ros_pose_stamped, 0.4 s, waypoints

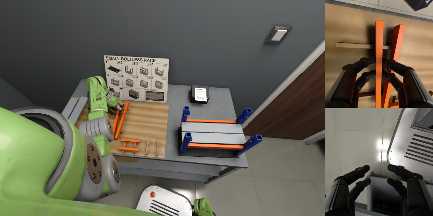R 158 -220 517, -1 -21 -98, -31 93 -19, 40, tips 18 -28 147, 18 28 147, -18 28 147, -18 -28 147. L 474 467 868, 6 -18 -98, 31 -93 19, 9, tips 18 12 146, 18 -14 146, -18 -13 146, -18 12 146. Base. Head 20 55. Camera 100 26 1625, 54 20 -82, 34 -94 0
right_pose: {position: {x: 0.1579, y: -0.2196, z: 0.5167}, orientation: {x: 0.157, y: -0.982, z: 0.102, w: 0.022}}
right_gripper: {position: 0.0397}
right_thumb: {thumb_x: 0.0184, thumb_y: -0.0279, thumb_z: 0.1467}
right_index: {index_x: 0.0184, index_y: 0.0278, index_z: 0.1469}
right_middle: {middle_x: -0.0184, middle_y: 0.0278, middle_z: 0.1469}
right_ring: {ring_x: -0.0184, ring_y: -0.0278, ring_z: 0.1469}
left_pose: {position: {x: 0.4739, y: 0.4666, z: 0.8681}, orientation: {x: 0.983, y: 0.157, z: 0.016, w: 0.093}}
left_gripper: {position: 0.0091}
left_thumb: {thumb_x: 0.0183, thumb_y: 0.0116, thumb_z: 0.1464}
left_index: {index_x: 0.0184, index_y: -0.0135, index_z: 0.1464}
left_middle: {middle_x: -0.0184, middle_y: -0.0132, middle_z: 0.1465}
left_ring: {ring_x: -0.0184, ring_y: 0.0122, ring_z: 0.1460}
base: {forward: 0.0000, left: 0.0000, turn_left: 0.000}
head: {pan: 0.348, tilt: 0.958}

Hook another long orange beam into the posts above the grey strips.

right_pose: {position: {x: 0.1581, y: -0.2198, z: 0.5166}, orientation: {x: 0.157, y: -0.982, z: 0.101, w: 0.021}}
right_gripper: {position: 0.0404}
right_thumb: {thumb_x: 0.0184, thumb_y: -0.0278, thumb_z: 0.1468}
right_index: {index_x: 0.0184, index_y: 0.0277, index_z: 0.1468}
right_middle: {middle_x: -0.0184, middle_y: 0.0277, middle_z: 0.1468}
right_ring: {ring_x: -0.0184, ring_y: -0.0277, ring_z: 0.1468}
left_pose: {position: {x: 0.4782, y: 0.4598, z: 0.9153}, orientation: {x: 0.983, y: 0.159, z: 0.012, w: 0.095}}
left_gripper: {position: 0.0000}
left_thumb: {thumb_x: 0.0183, thumb_y: 0.0022, thumb_z: 0.1423}
left_index: {index_x: 0.0184, index_y: 0.0002, index_z: 0.1400}
left_middle: {middle_x: -0.0184, middle_y: 0.0010, middle_z: 0.1402}
left_ring: {ring_x: -0.0184, ring_y: 0.0009, ring_z: 0.1411}
base: {forward: -0.0002, left: -0.0007, turn_left: 0.000}
